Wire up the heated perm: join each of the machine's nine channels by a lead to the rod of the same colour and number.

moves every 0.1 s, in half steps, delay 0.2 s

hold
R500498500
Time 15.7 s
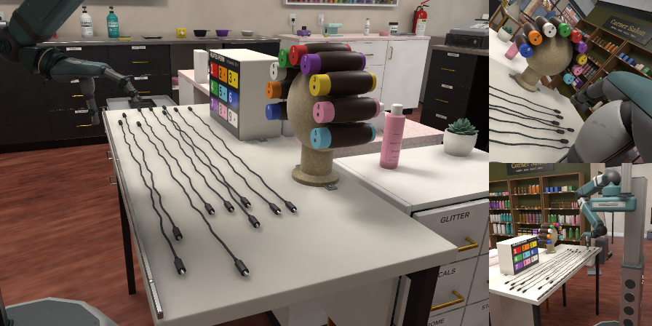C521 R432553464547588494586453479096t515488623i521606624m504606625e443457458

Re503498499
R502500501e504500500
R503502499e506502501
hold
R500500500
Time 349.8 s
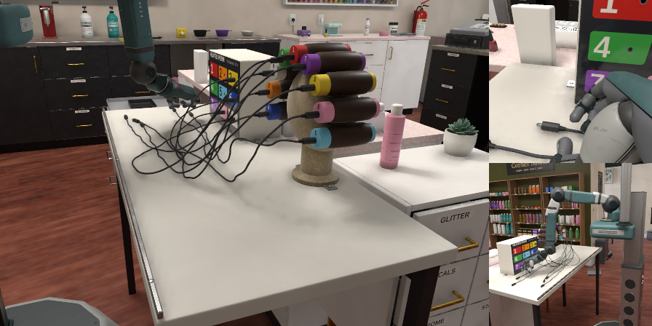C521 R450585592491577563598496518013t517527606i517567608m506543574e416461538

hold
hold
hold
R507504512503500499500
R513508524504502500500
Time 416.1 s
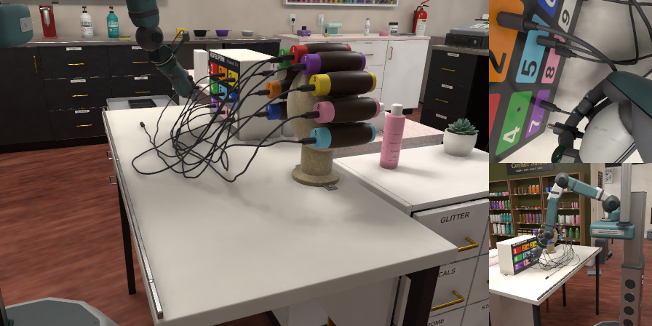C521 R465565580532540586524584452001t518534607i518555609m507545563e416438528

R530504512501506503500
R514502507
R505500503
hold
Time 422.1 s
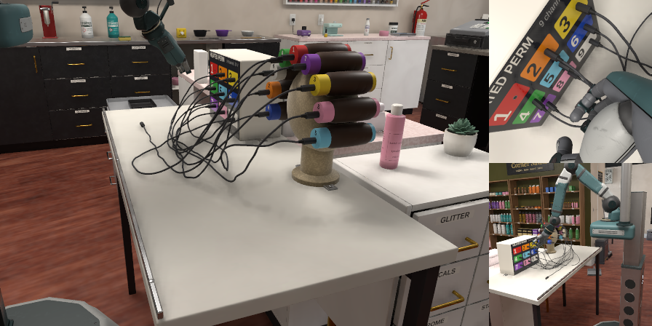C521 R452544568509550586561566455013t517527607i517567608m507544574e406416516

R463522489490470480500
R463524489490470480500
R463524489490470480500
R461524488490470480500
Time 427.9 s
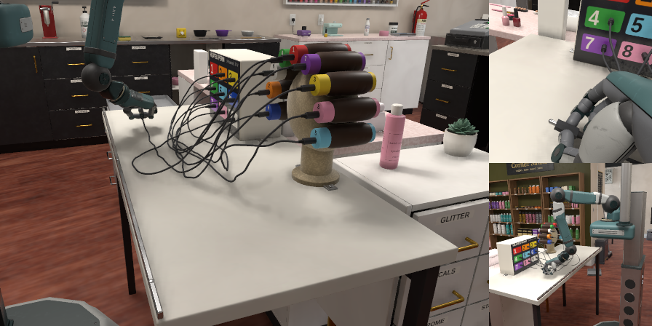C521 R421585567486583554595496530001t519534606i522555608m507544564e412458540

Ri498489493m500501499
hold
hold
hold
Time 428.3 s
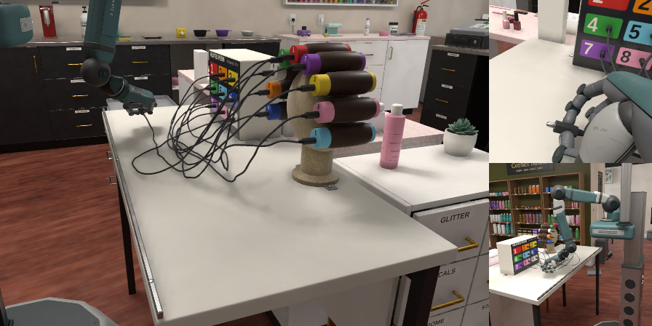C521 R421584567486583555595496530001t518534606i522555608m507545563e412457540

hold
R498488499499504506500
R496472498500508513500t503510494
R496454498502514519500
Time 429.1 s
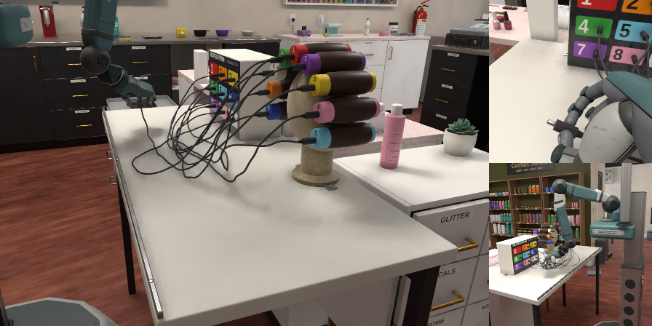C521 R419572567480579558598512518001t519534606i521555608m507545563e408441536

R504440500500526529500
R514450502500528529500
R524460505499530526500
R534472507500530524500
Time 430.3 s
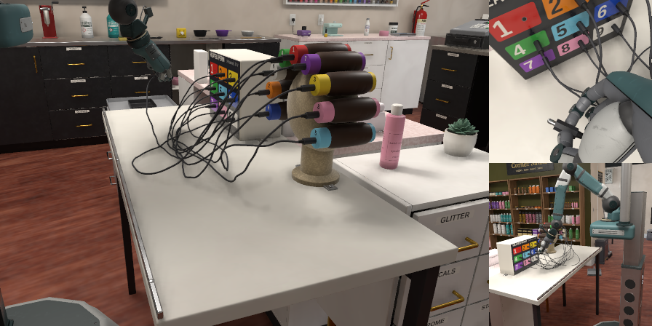C521 R438553571484568572573557462001t520534606i519555608m507545563e405419521

R560492513498534519500t502519488i504482488
R559492515498534519500t502521487i505480486
R559494516497534516500t501523485i505479484
R557496520497532516500
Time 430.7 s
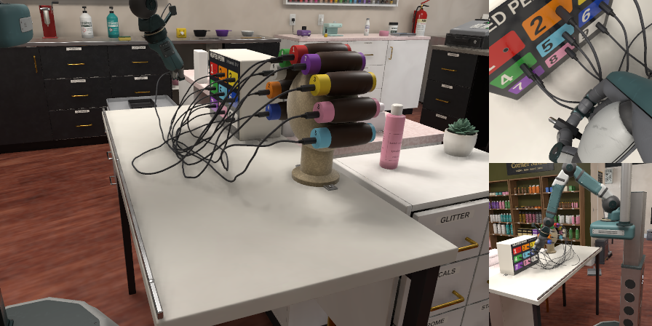C521 R450552574492567574553565446000t522535605i519555608m507545563e408421520

R556500522498530514500
R553502525497526512500
R549504523498520510500
R540506519497512505500
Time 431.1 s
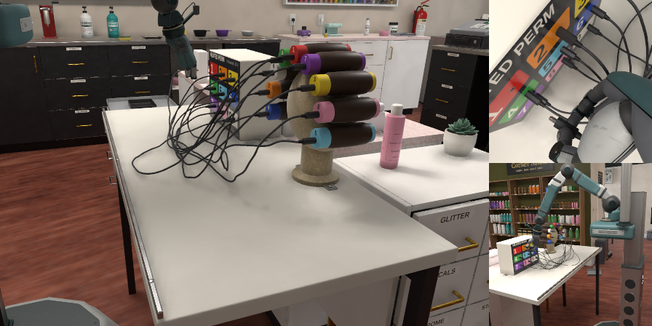C521 R463552579502568573530569434000t522535605i519555608m507545563e412426522

R532504513499506502500t501521486i505480485
R517502506t500517489i504483488m500501499
Rt499513492i503486491m500501498
Rt499509495i502490494
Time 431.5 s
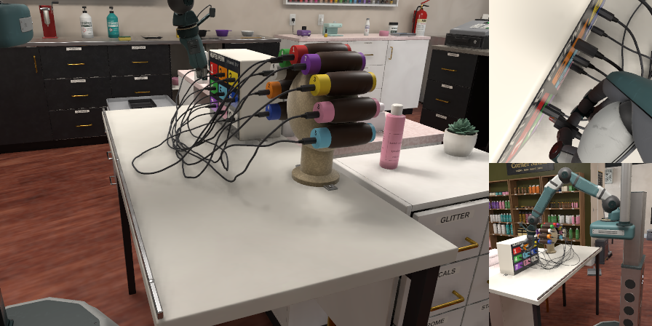C521 R469552582504569572524569432000t522535605i519555608m507545563e414430523

Rm499500500
Ri502489494m500499501
hold
hold
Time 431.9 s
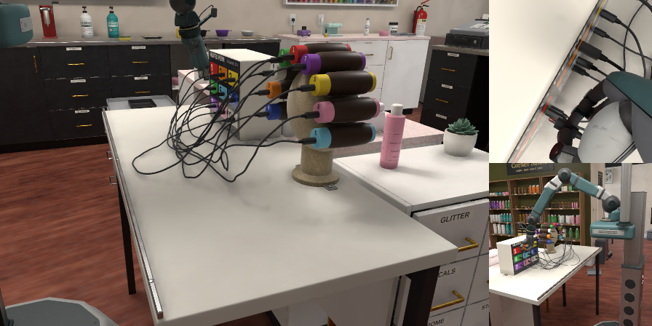C521 R469553582504569572524569432001t521535606i519556608m506546561e414430523

R504496502504500497500
R507494503505500494500
R507496503
R507498503
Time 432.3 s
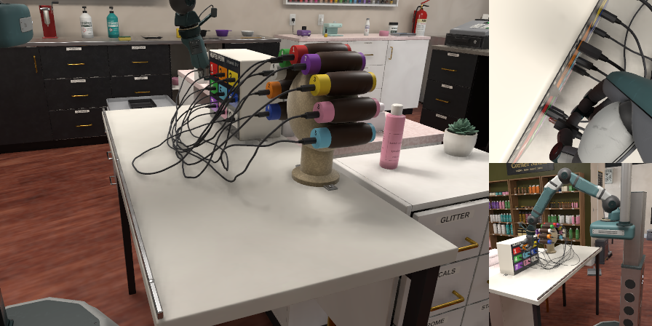C521 R470552582506568573526570433001t521535606i519556608m507545562e414430523

R509500504
R509500504501502498500
R510502502508504493500
R511504505512504488500
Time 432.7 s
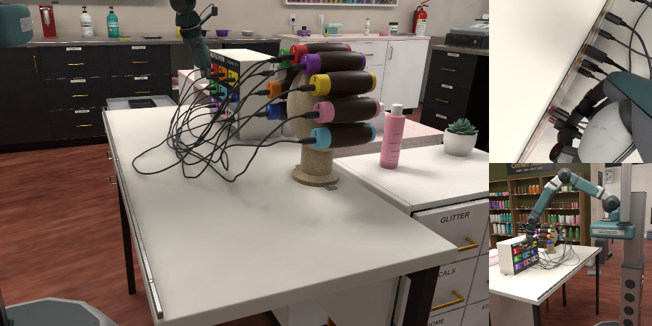C521 R472552583506567574526570434001t521535606i519556608m507545562e415431523

R509502504511502490500t500512493i503486491m500500501
Rt501515492i504484490
Rt501517490i504482488
Rt502519488i505480486
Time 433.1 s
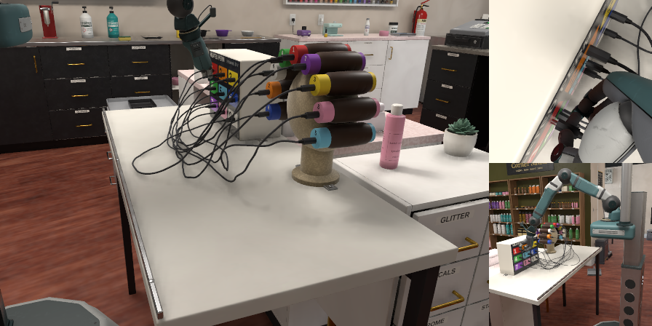C521 R473552583512562578529573438001t519535605i519556608m507545562e415431523

Rt503522485i506477483
R505498504502502501500
R503498504501506503500
R502498505500508504500
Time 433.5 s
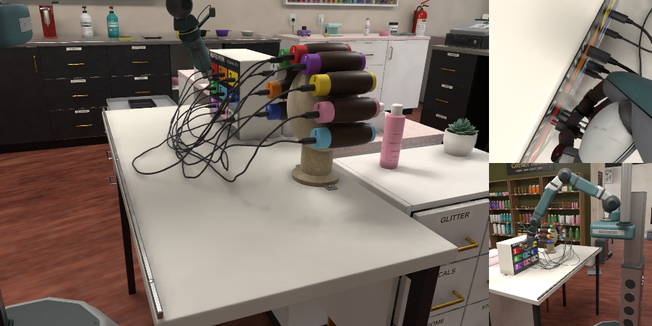C521 R473552583512561578529573438000t519535606i519556608m507545563e415431523

R502498505501506503500
hold
R504500502500502500500
R505500503
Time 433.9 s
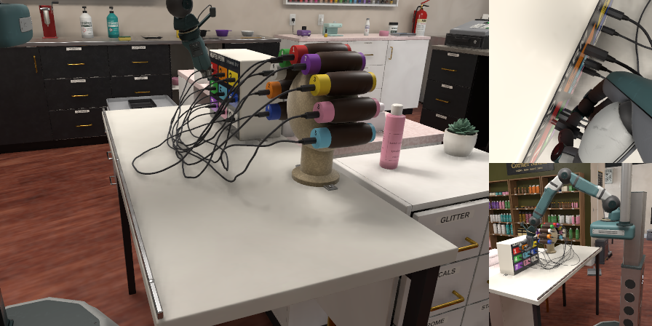C521 R473552583514561578525574437000t520535606i519556608m507545563e415430523

R509500504
R511500505
R511500505
hold
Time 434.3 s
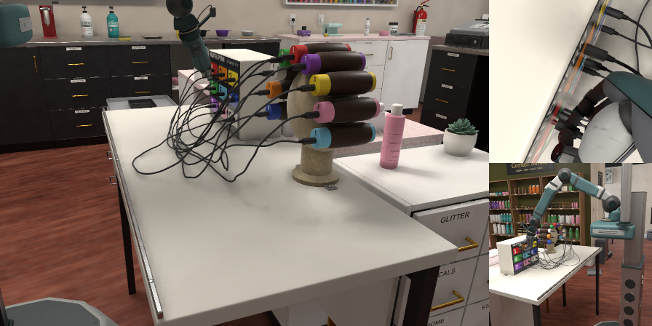C521 R473552583514561578525574437000t519535606i519556608m507545563e415431523

hold
R506498505
R505498504
R503498504
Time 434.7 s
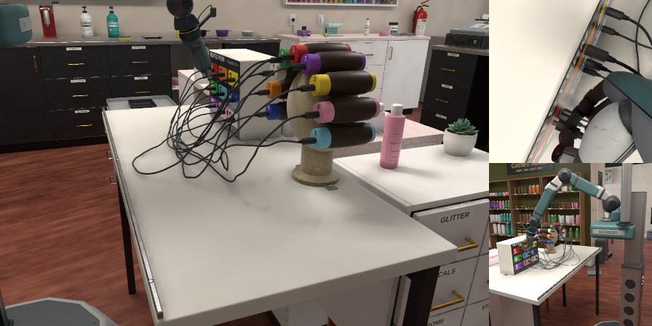C521 R473552583514561578525574437000t519535606i519556608m507545563e415431523

R503498504500500500500
R503498504
R505498504
R508498506
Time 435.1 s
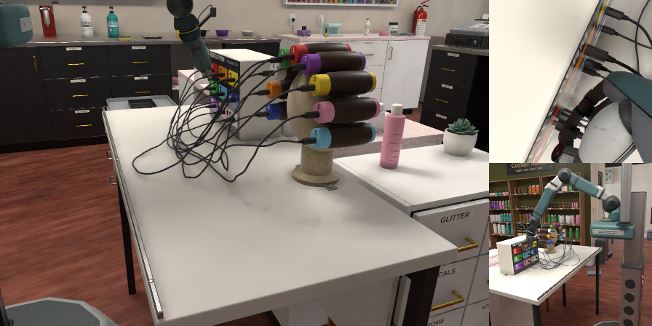C521 R473552583514561578525574437000t520535606i519556608m507545563e415431523

R514498507
R520498509
R524498511
Rt502522485i505478482
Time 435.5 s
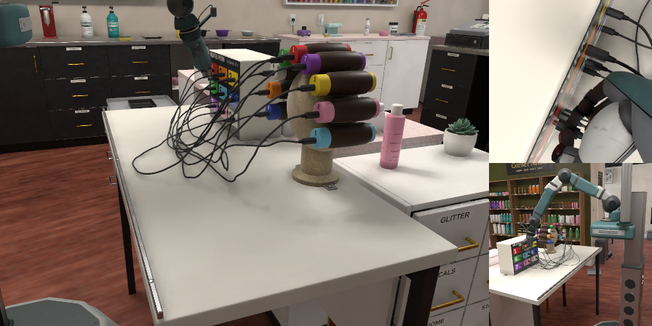C521 R474552584514562577525574437000t518535606i519556608m507545563e415431523

hold
hold
R506498505
R504500502t502517489i504482487
R502500501t501506497i502493497
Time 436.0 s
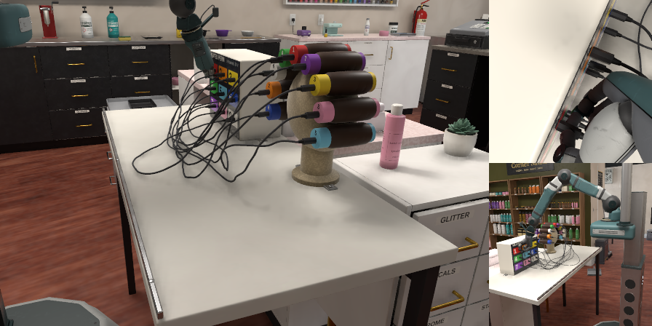C521 R475552584514562577524574437000t518535606i519556608m507545563e415432523

Rt500499500i500501500
Rt500497500i499503500
Rt500495499i499504499
Rt500492500i499509499m500499505
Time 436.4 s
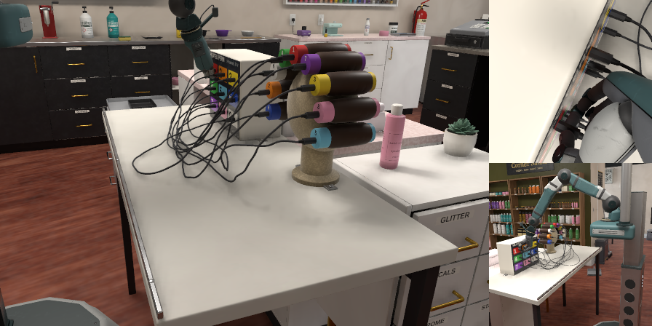C521 R475552584515561578525574437002t518534606i519557609m507545563e415431523

Rt500492500i499507499m500499506
Rt500499501i499504500m500500506
Rm499500506
R500494496m499500505
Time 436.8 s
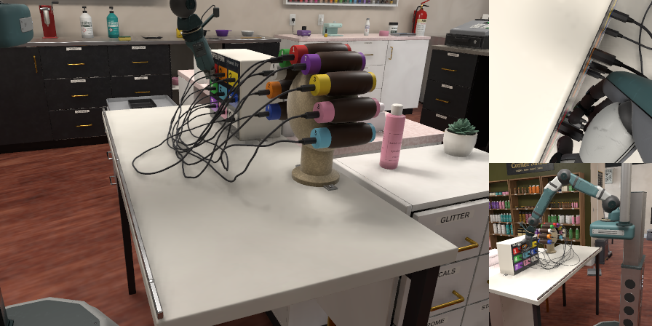C521 R475552584514561578525574437014t517526606i518565608m507544568e415432523

R500488487m500499504
R496480480500502500500m500500502
R490472475
R474460470
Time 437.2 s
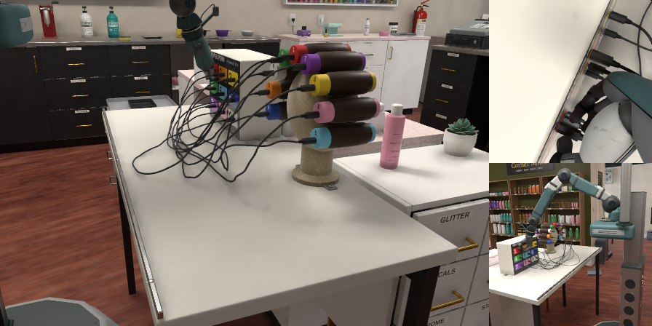C521 R475550583515561578525574437011t518528607i517565608m506543573e415429522

R457448464
R442436464500498500500
R432428466500496500500t499494500i499506500
R429424473499494502500t498485505i498517506
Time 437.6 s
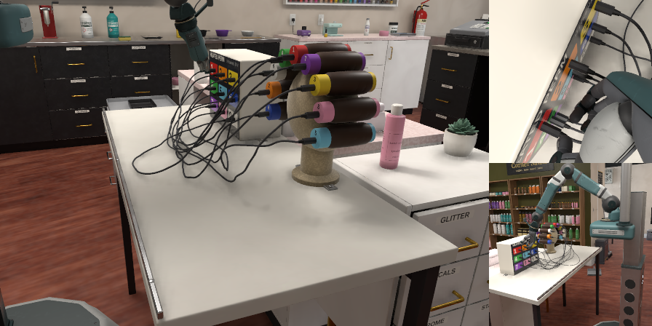C521 R467540575515561578525574437011t518529607i517565608m506544574e408418516

R426424479499492502500t498481513i497525516
R416436481500490500500t499474516i499533514
R407452483500486500500t501472511
R402468483499486502500t502479504i501512501
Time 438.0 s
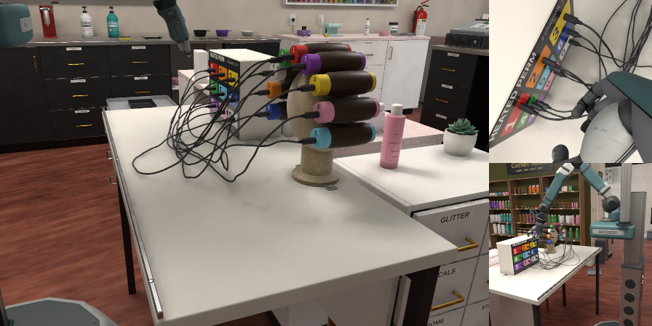C521 R452525570511561578528574439045t516509619i514593623m506544574e395404507

R405482486499486502500t499489500
R419502489500486500500i500501500
R437518493500488500500
R461528497
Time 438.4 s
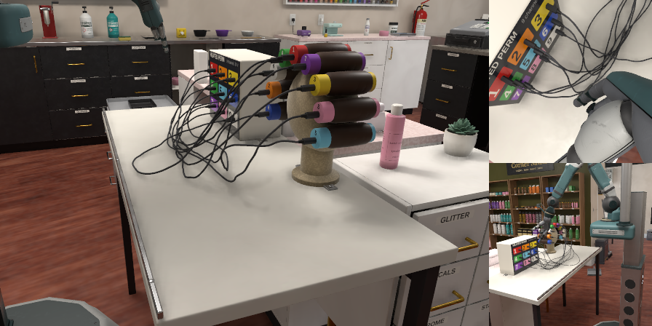C521 R435521567505561579533574441071t516488623i515605624m506544574e384398501

R480530500
R491520500499498502500
hold
hold
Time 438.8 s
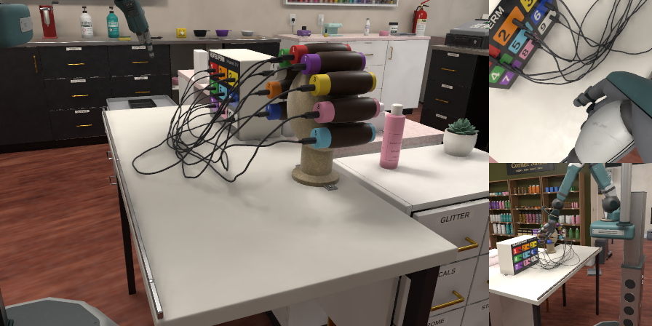C521 R428526566501561579535574442072t515488623i515606624m506544574e385399503

R500500500500500500500
hold
hold
hold
hold
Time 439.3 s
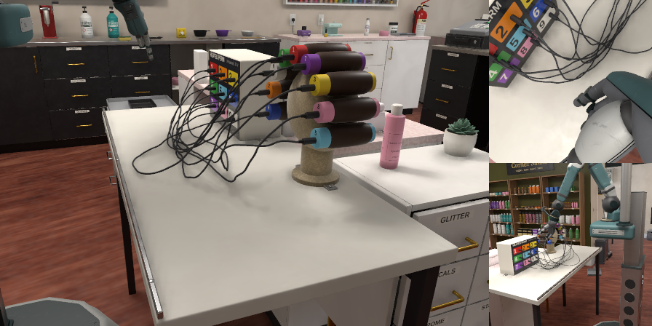C521 R427526566501561579535574442072t515488623i515606624m506544574e385399503

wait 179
R506502496503506499500t500515502i500490502
R515504492507510499500t500517499i500488502
R519508487510514498500t500516497i500487501
R522508486512516497500t500511490i500489493
R523510484512518497500t501511484i500489488
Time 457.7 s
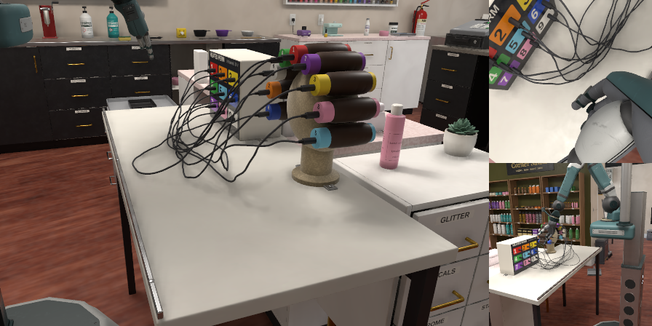C521 R429527565505559580533575443052t515502624i515595626m506544574e386400504

R525510485512518497500t501510486i501488483
R525510485512518497500t501511491i501490488
R526508483512518497500t500511497i501490494
R526508483512518497500t501511499i501490498
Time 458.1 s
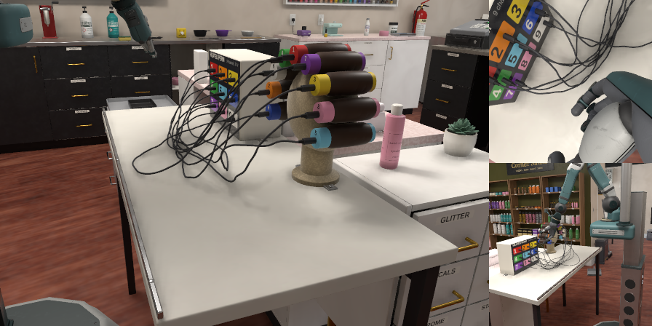C521 R434529563516552584528579446030t517516608i516579611m506544574e389401505

R527510484512518497500i501495500
R526510486512518497500i501495500
R526510483512518497500t499495500i500497499
R526508483512516497500t500504497i502488495m500500498
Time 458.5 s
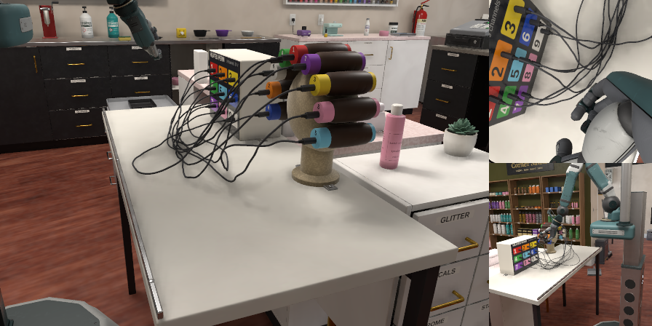C521 R440530560528544585523584450014t517527606i517569608m506544574e393403506

R526508483512516497500t500501500i500498500m500500501
R525510485514518498500m500500501
R525510485514518498500
R526510483515516496500
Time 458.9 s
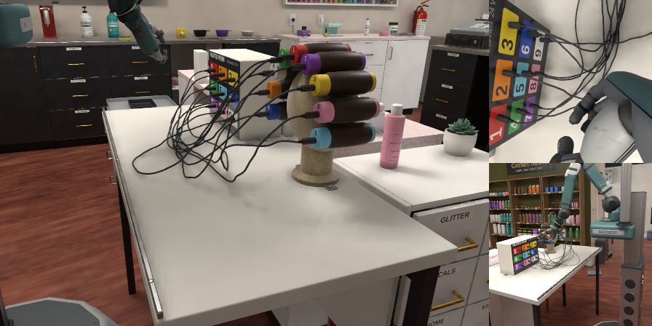C521 R445532557539535585519587455009t517529605i518563606m506544573e397406507

R527508484515516496500i500501500
R526510483514516498500
R527510484514516498500
R527510484515516496500
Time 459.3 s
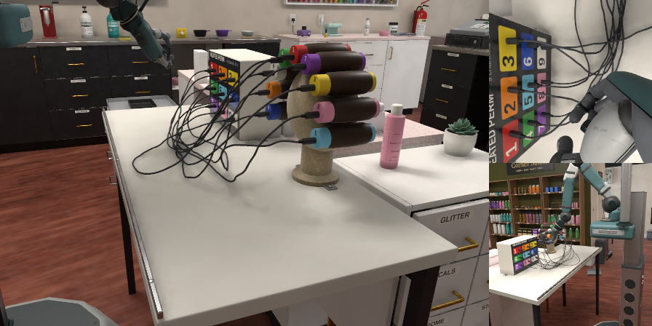C521 R451533554550525583516591463011t517528606i518566608m506544574e402409509

R527512484515516496500
R529516485514516498500
R532522488514514498500
R535532492512514497500
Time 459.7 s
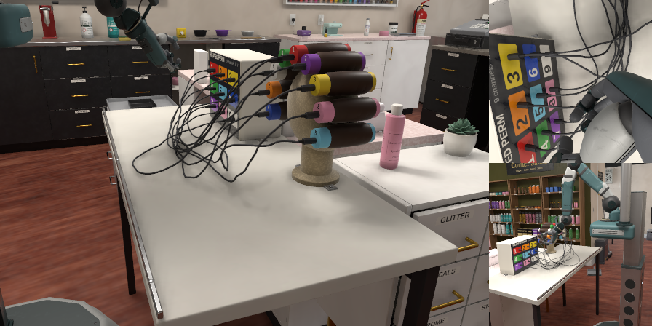C521 R457536550561515578514595472012t517528606i518566608m506544574e408414511

R537542495511512496500
R536550499507508499500
R531554504503506499500
R530554507
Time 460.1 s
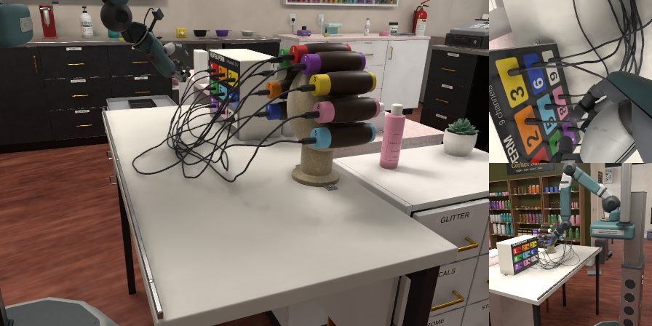C521 R464542549566508574514596478012t517528606i518566608m506544574e416424514

R527550508500502500500
R521540508
R514530504
R507516503
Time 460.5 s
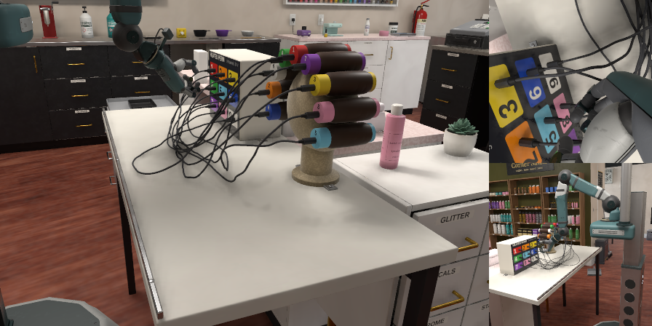C521 R470553550568507573514597478012t517528606i518566608m506544574e422435517

hold
hold
hold
R505506503
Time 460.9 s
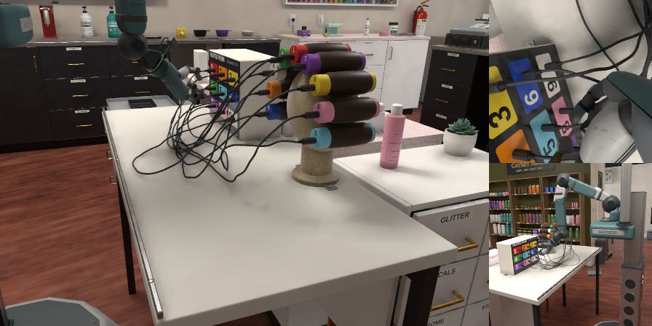C521 R471556551568507573513597478012t517528606i518566608m506544574e423437518

R512514508
R516518512
R517520515
R517520515
R517522515
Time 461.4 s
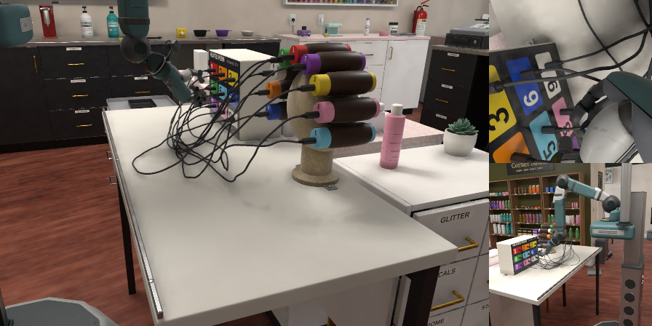C521 R474559553568507573514597478012t517528606i518566608m506544574e425440519

R517520515
R516520514
R516516518
R514512522500498500500
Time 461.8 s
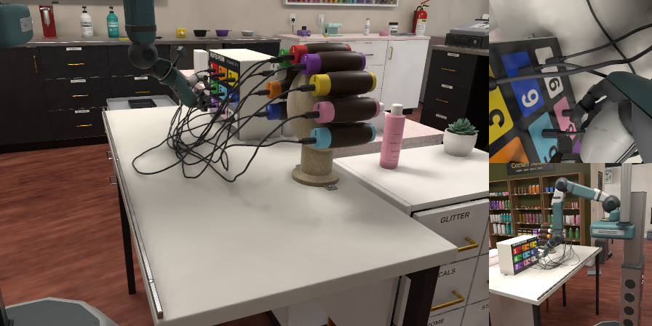C521 R478563556568507573513597478012t517528606i518566608m506544574e426445520

R510506522
R505502518500498500500
hold
R503500504
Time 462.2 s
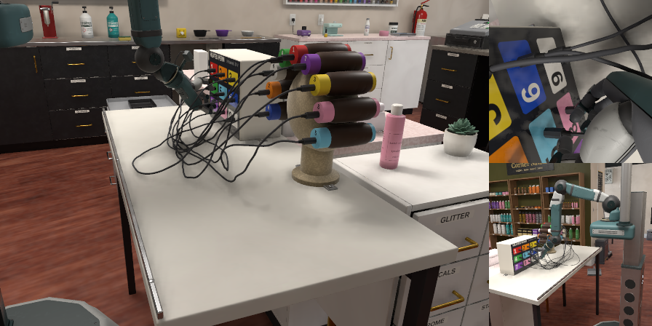C521 R480565561567507574514597478012t517528606i518566608m506544574e426447522

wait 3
R501500503
Rt500505500i500495500
hold
hold
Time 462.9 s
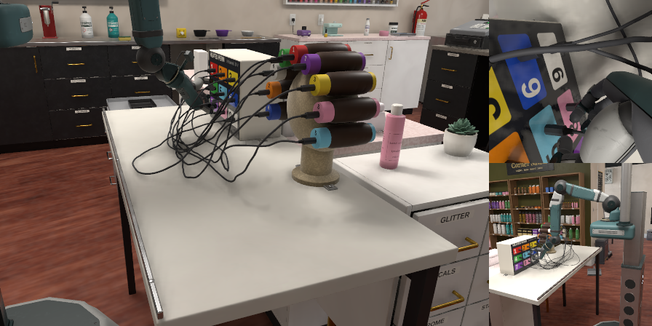C521 R480565561567507574514597479010t517529606i518565608m506544574e426447522

Ri500495500
Ri500495500
Rt500501500i500495500
Rt500503500i500495500
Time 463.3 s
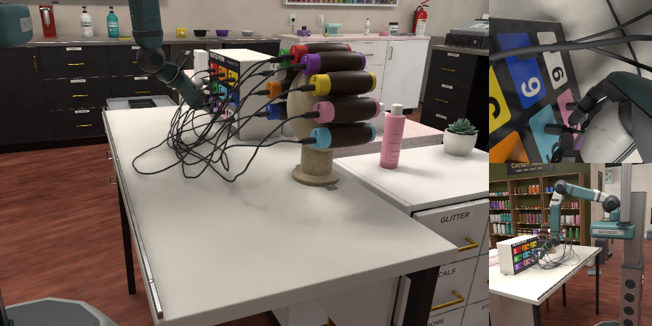C521 R480565561567507574514597479004t517533606i518560608m506544574e426447522

Rt500503500i500499500
R502498501t500503500
Rt500503500i500501499
Rt500503500
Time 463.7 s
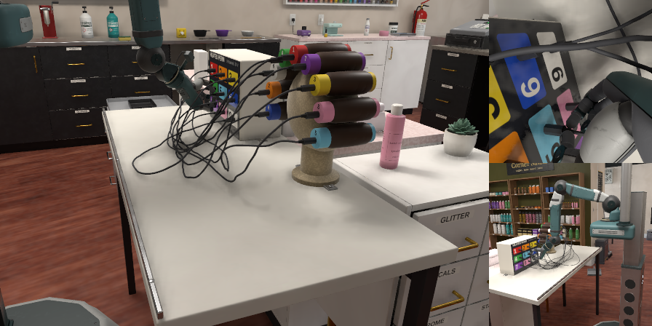C521 R480565561567507574514597479000t517536606i518557608m506544574e426447522

Rt500503500
Rt501502498i501495498
Rt501502497m500500498
Rt501502498
Rt500503498m500500498
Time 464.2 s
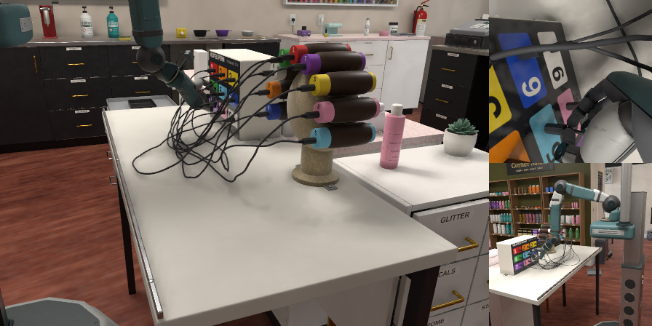C521 R480565561567507574514597479000t518538606i519556607m506544573e426447522

Ri500496498m500500498
Rt501504498i501495498
Rt501505498
Rt501505497i501494497m500500499
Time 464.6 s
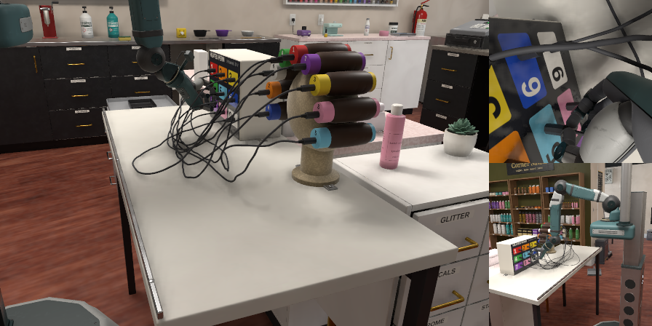C521 R480565561567507574514597479000t518538606i519556607m506544571e426447522

R504500502t501506497i501493497
R505498503t501507497m500500499
R509498504t501508496
R511498505i502492496m500500499
R513498506
R514498509t501510495i501491496m500500499
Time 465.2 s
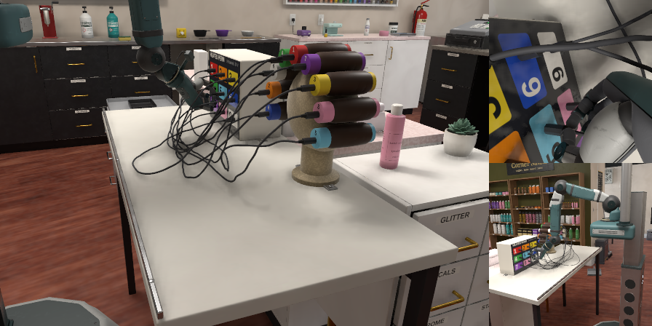C521 R480565561567507574514597478000t518538606i519555607m506544569e426447522

R514498509
Rt502511494i501490495m500500499
hold
Rt503512494i502489495
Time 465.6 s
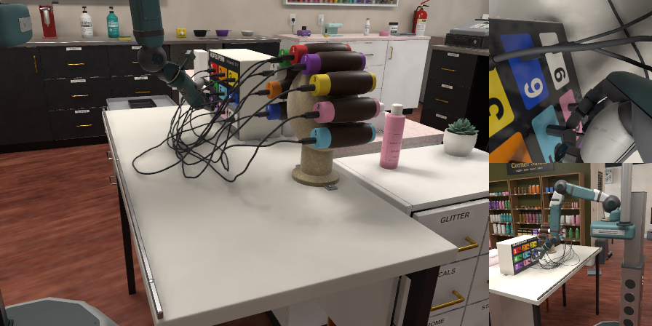C521 R480565561567507574514597478000t517537606i519555606m506544568e426447522

Rt503513493
R513500510
R515500511t502514492i501488494m500500499
R517500510
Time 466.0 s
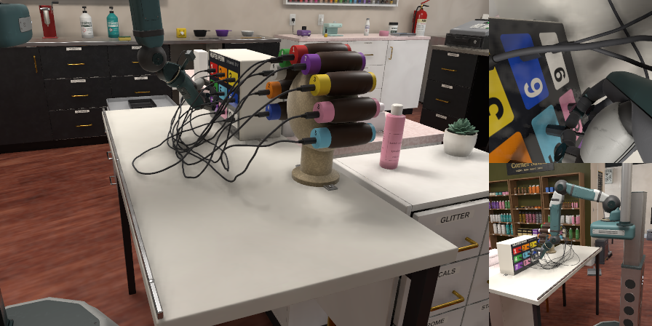C521 R480565561567507574514597478000t517537606i520555606m506544568e426447522

R518500513t502515492i501487493
R518498513
R518498513t503516491m500500499
Rt503517491i502486492
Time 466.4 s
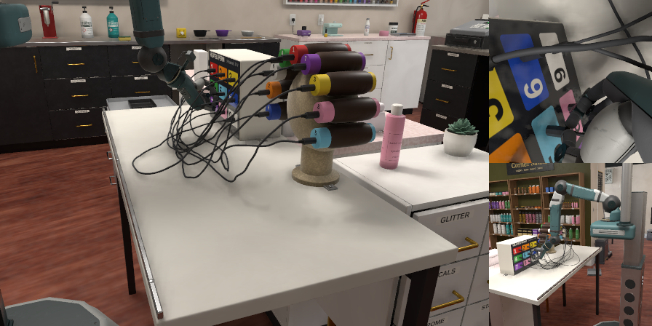C521 R481565561567507574514597478000t517537605i520555606m506544567e426447522

hold
Rt503518490i502485491m500500499
R519498516
Rt504519489i503484490
R521498516
hold
Rt504520488i503483489m500500499
hold
Rt504521487i503482489
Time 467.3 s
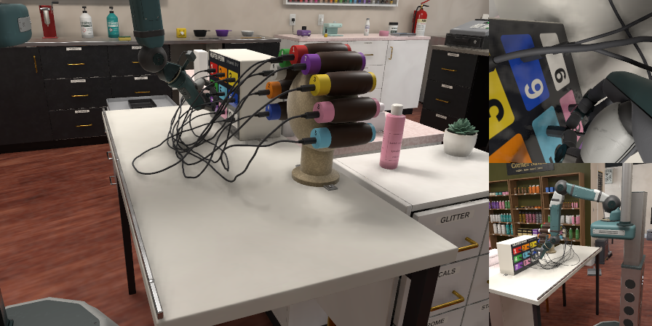C521 R481565561567507574514597478000t516537605i519555606m506544565e426448522

R522500515
R524500511t504522486i503481488m500501499
R524500511500500500500
hold
Rt505524486i504480487m500500499
